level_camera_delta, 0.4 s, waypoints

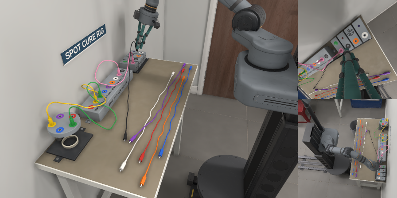R -64 501 1148, -32 95 -3, 20 10 98, 15. Base. Camera 632, -1 61 80, 100 1 0

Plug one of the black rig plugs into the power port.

R494529503489510515491 B500500500
